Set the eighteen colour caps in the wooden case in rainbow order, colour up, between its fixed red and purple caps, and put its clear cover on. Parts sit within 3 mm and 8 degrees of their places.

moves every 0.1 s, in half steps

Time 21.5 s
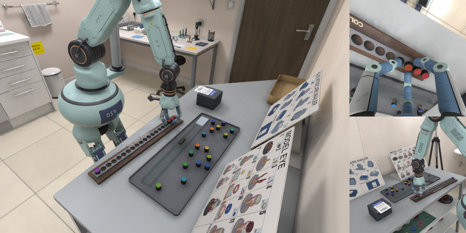C536 R501642437500600500564500577034t500475646i522513646m479513646e466500448

hold
R500490500
R500476498500502500500
R507458490500506500500
R521444473500514500500
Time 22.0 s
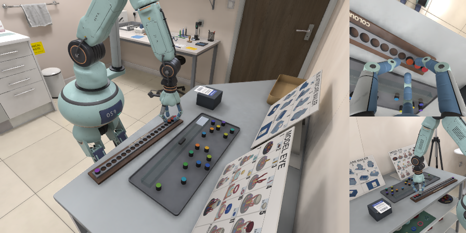C536 R502635436500600500566500575036t500474646i523513646m477513646e463497449

R534448456500524500500
R545468444500530500500
R551488437500532500500
R551498435500534500500
R549500435498534500500
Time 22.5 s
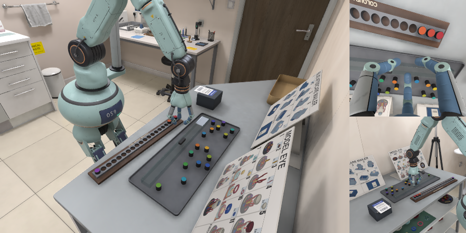C536 R514629420500600501585500552036t500474646i523513646m477513646e463499443

R549500435498532500500
R551502435500534500500
R549504435500534500500
R549514437498534500500
R545530442498530498500
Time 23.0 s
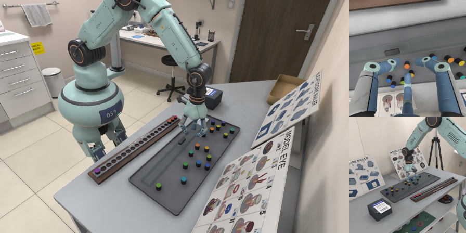C536 R528631402499600500597501523036t500474646i523513646m477513646e470510435

R534542456498522498500
R519544475500514498500
R508532492
hold
R500502500
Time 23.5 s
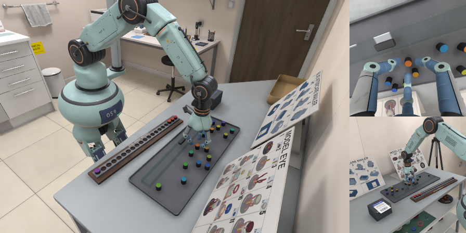C536 R531638397500600500599500514036t500474646i523513646m477513646e475519430

hold
hold
R502518502t500504500i497498500m504498500
R504532502
R504526500t500504500
R502510500t500504500i497498500m504498500
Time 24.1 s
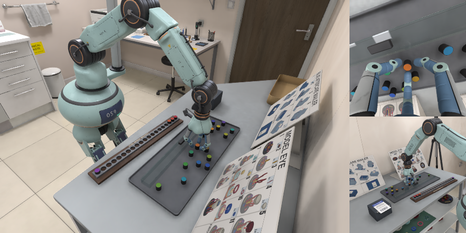C536 R532643397500600500599500514030t500477646i521512646m480512646e477522429

Rt500504500i497498500m504498500
R498500500t500504500i497498500m504498500
Rt500504500i497498500m504498500
R500498500t500504500i497498500m504498500
R500484500t500504500i497498500m504497500
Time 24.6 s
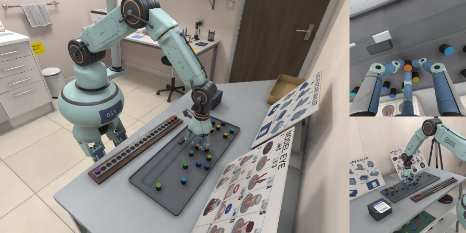C536 R532643397500600500599500514019t500483646i516509646m486509647e476522429

R498466502t500504500i497498500m504497500
R489444513500492500500t500501500i500501500m501499499
R475432525500484500500t500505497i494497497m507496496
R460446542500476502500t500510495i488493493m513492492
R449472553500470502500t500513493i484491491m517490490
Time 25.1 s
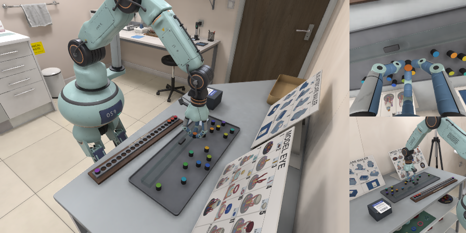C536 R527630403500600500597500525015t500485646i515508646m487508646e470510434

R445490557500466500500
R445498559500466500500t500510495i488493494m513492492
R445500559500466502500t500508496i490495495m511493494
R445500557500466502500
R443500557502466500500
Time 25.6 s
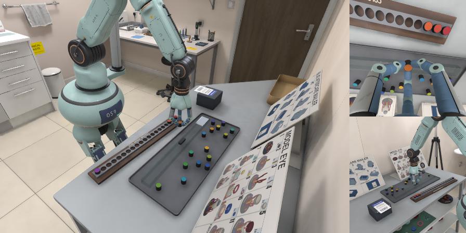C536 R512629419500600499584500555014t500485646i514508646m488508646e462498443

R445500557502466500500
R447510557500468502500
R451520553500470502500
R466530536502478500500
R483534517502490500500
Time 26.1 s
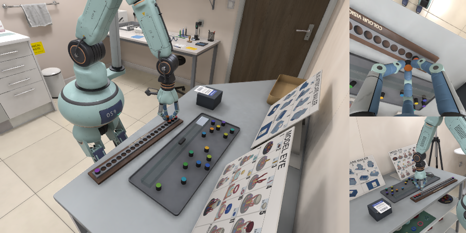C536 R499632432500600500566500575015t500485646i514508646m488508646e459494448

R494524504
hold
R500500500500500500500
hold
R500502500
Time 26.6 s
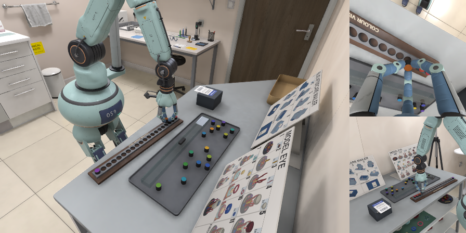C536 R498636433500600500564500577015t500485646i514508646m488508646e460496447

R500510498
R498520498
R498522498
R500518500
R500512500
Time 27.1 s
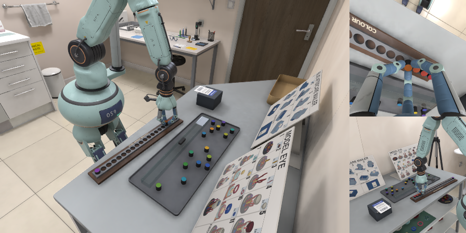C536 R497640433500600500564500577015t500485646i514508646m488508646e463498446

R500510500
R500506500
hold
R500500500
hold
Rt500506498i493496497m508494496
Rt500502499i497499499m503498499
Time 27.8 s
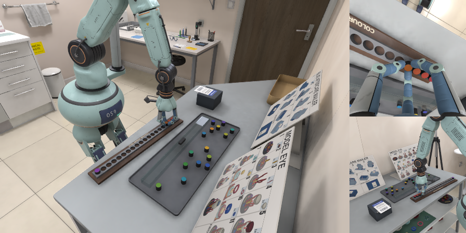C536 R497641433500600500564500577015t500485646i514508646m487508646e464499445

Rt500499500i501501500m499501500
Rt500497500i503502500m497502500
Rt500495500i504502500m496503500
Rt500489500i509505500m490505499
Rt500492500i506504501m492504500
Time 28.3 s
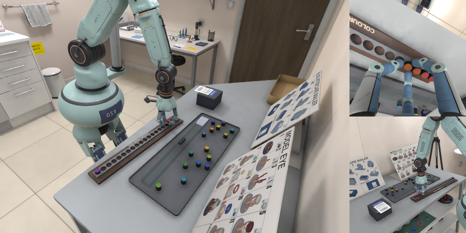C536 R497641433500600500564500577026t500479646i519510646m483511647e464499445

hold
hold
hold
R500496500
R502482500
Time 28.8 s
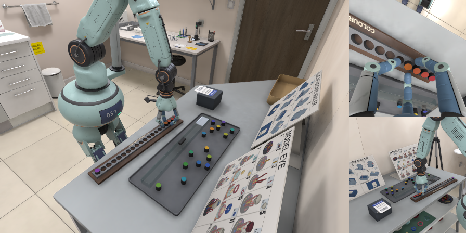C536 R497641433500600500564500577036t500474646i523513647m477514647e464499445

R508464500500502500500
R532446496500510500500
R560440491500518500500
R583460488500524500500
R601486487500530500500
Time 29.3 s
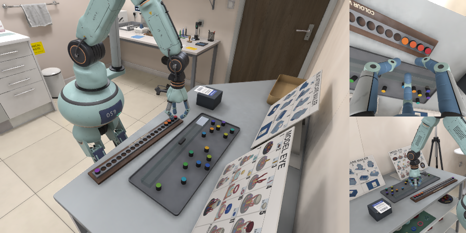C536 R512628431500600500575500566037t500474646i523513647m477514647e461496448

R607498486500532500500
R607500484500532500500
R607502484500532500500
R605506486500532500500
R601520487498530498500
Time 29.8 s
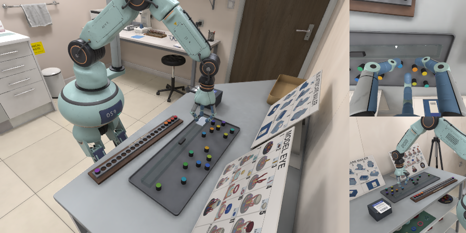C536 R541629427499600500592501540037t500474646i523513647m477514647e476510446

R589534487498526498500
R558544491500518498500
R524542497
R506526498
R502510500
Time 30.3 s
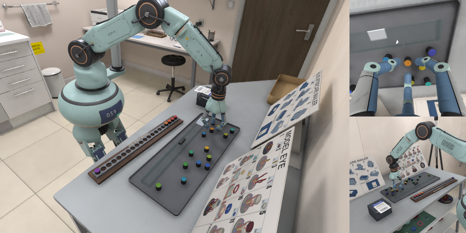C536 R552638425500600500595500530037t500474646i523513647m477514647e485524445

hold
hold
R500516500t500505500i495497500m504497500
R500532500
R500526500m504497500
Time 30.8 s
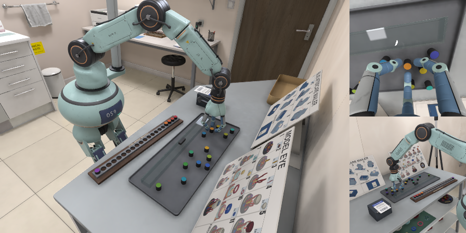C536 R552643425500600500595500530029t500478646i519511647m480511647e486527445

R500512500t500505500i495497500m504497500
Rt500504500i495497500m504498500
Rt500505500i495497500m505498500
Rt500505500i495497500m505498500
R500496500t500505500i495497500m505497500
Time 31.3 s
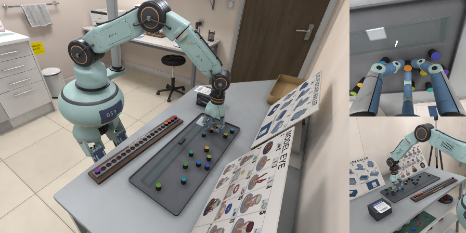C536 R552643425500600500595500530017t500484647i514508648m485509647e487527445

R500484500t500501500i498499499m501499499
R496466500t500505497i492495495m507495496
R484444501500496500500t500510495i486491491m513492492
R466432502500490500500t500513493i483490489m517491490
R438450503500484500500
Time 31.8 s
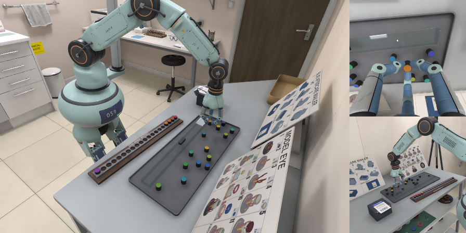C536 R547631426501600500594500535014t500485646i512507646m486508646e481518446

R414472505500476500500
R404488505500472502500i485490491
R402496505500472502500
R400500505500472502500
R400500505500472502500
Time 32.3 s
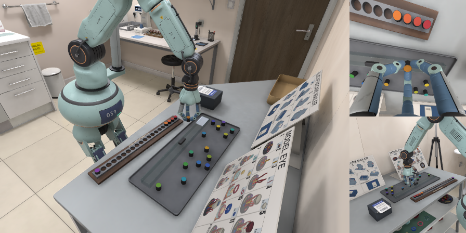C536 R520629427500600500582500558014t500485646i512507646m486508646e467502446

R402500505500472500500
R402502505502472502500
R406510507502474502500
R416522505500478502500
R446530503500484502500
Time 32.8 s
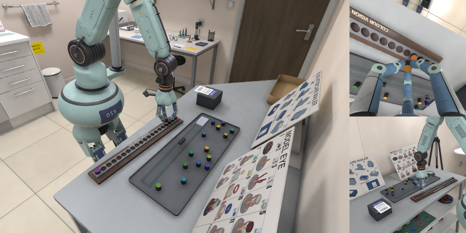C536 R496632429500600500566500575014t500485646i512507646m486508646e457493446

R476532501
R492522500500498500500
hold
hold
hold
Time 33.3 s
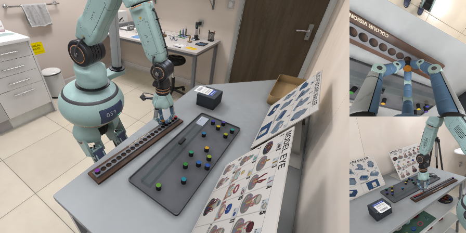C536 R494636429500600500564500577014t500485646i512507646m486508646e458495445

R500512500
R498522500
R498522500
R498518500
R500514500
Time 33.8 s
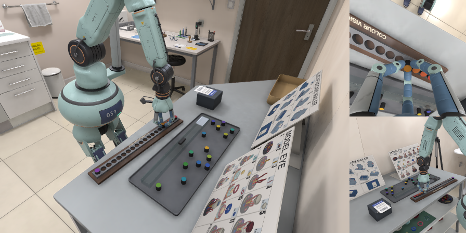C536 R493640429500600500564500577014t500485646i512507646m486508646e461498443

R500510500
R500506500
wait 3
Rt500506497i492495496m508495496
Rt500501500i499500500m501500500
Rt500498500i502501500m498501500
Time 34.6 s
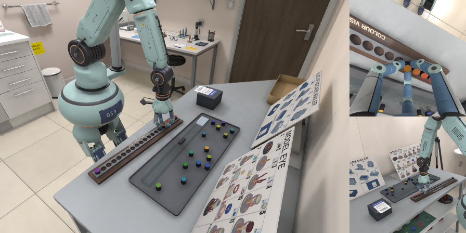C536 R493642429500600500564500577015t500484646i513508647m486508646e462499443

Rt500496500i503502500m497502500
Rt500490499i510505499m492505499
Rt500490500i510505500m491505500
Rt500493500i507504500m494503500
hold
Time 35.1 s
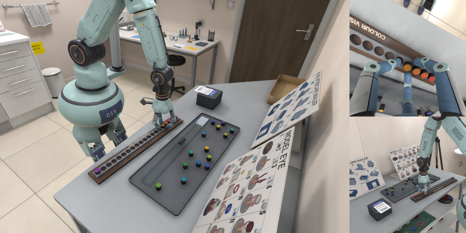C536 R493642429500600500564500577034t500475646i521512646m478513646e462499443

R500492500
R502476500
R512458493
R529440480
R550446463
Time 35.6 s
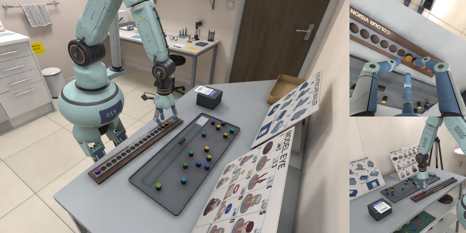C536 R497633427500600500564500577037t500473646i523513647m477513646e458494445

R567470450
R579490442
R583498439
R581502442
R581502442
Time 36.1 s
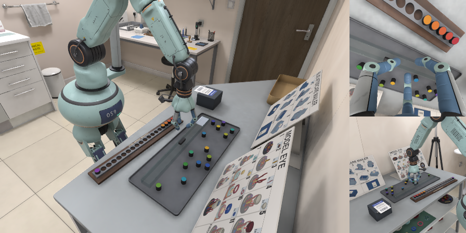C536 R517629412500600501564500577037t500473646i523513647m477513646e465502439

R581500440
R581502440
R579514444
R571530450
R552542463
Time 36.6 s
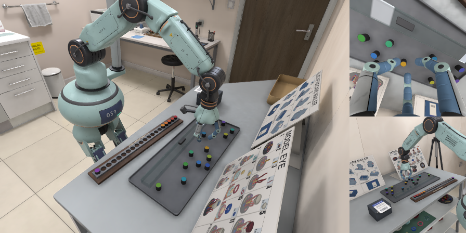C536 R537631397499600501564500577037t500473646i523513647m477513646e476520431

R527544479
R510532491
R502514498
hold
hold
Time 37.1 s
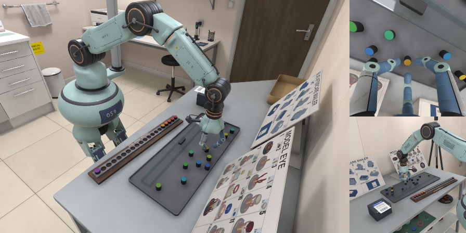C536 R542639393500600500564500577037t500473646i523513647m477513646e479527429

hold
R498518502t500504500i496497500m504498500
R496532502
R498526500t500504500i496497500
Rt500504500i496497500m504498500
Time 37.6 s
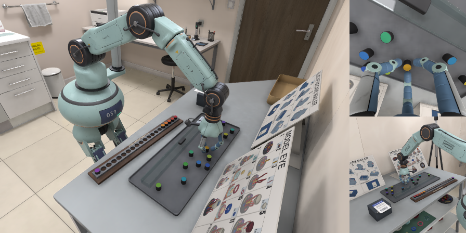C536 R542643393500600500564500577029t500477646i519511647m480511646e480529428

R498502500t500504500i496498500m504498500
Rt500504500i495498500
Rt500504500i495498500m504498500
R502498500t500504500i495497500m504498500
R502484500t500504500i495497500m504498500
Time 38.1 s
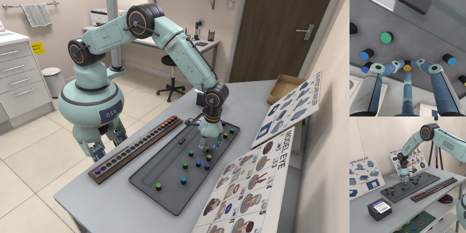C536 R541643393500600500564500577018t500483646i514508647m485509647e480529428

R498466502t500501500i499499499m501499500
R484444509t500505498i493496496m507496497
R467432518t500509495i487492492m513493493
R444446533t500513493i484490490m516491490
R424472546
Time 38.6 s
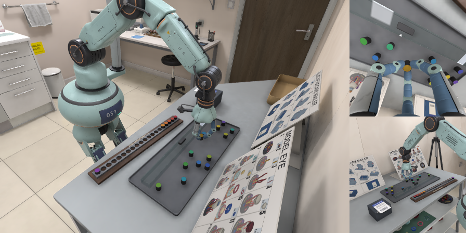C536 R532629399501600500564500577014t500484646i512507646m487508646e473515432

R417490551
R413498551
R415500551
R413500553i485491491
R415500553
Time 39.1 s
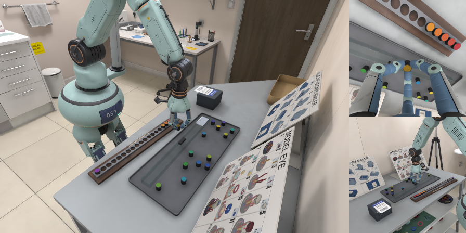C536 R508629413501600500564500577014t500484646i512507646m487508646e462500439

R415500551
R418510548
R426522544
R452530531
R477532515
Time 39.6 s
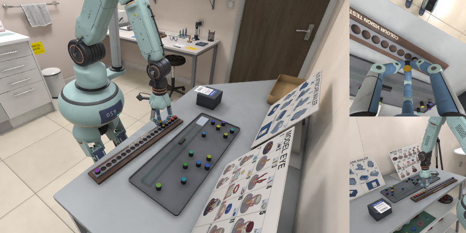C536 R490634424501600500564500577014t500484646i512507646m487508646e455493443

R492522504
hold
R500502500
hold
R500502500
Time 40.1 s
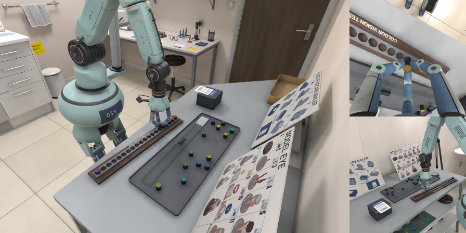C536 R490636424500600500564500577014t500484646i512507646m487508646e457495442

R500510500
R498520500
R498522500
R500518500
R500514500
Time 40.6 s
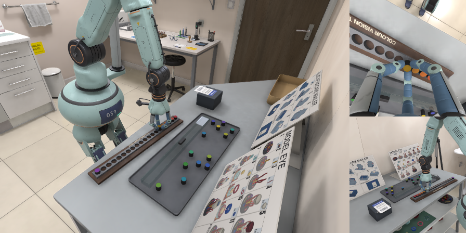C536 R490641425500600500564500577014t500484646i512507646m487508646e460498440

R500510500
R500506500
hold
Rm514490492
hold
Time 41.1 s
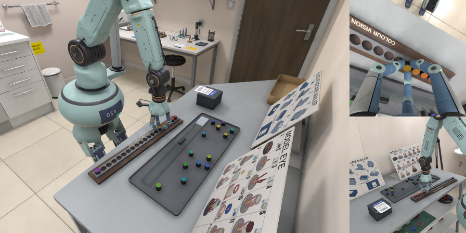C536 R490642424500600500564500577014t500484646i512507646m487508646e461499440

Rt500509496i488493494m511493494
Rt500503499i496498498m504498498
Rt500499500i501500500m499501500
Rt500497500i503501500m498502500
Rt500495500i504502500m496502500
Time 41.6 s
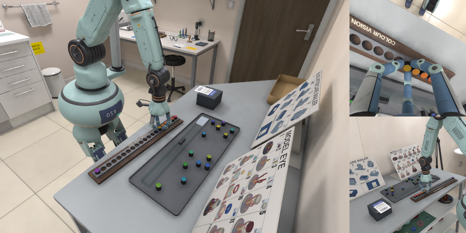C536 R490642425500600500564500577019t500482646i514508647m485509646e461499440

Rt500490500i511506500m492505500
Rt500492500i509505500m493504500
Rt500495500
Rt500499500i502501500
hold
R500498500
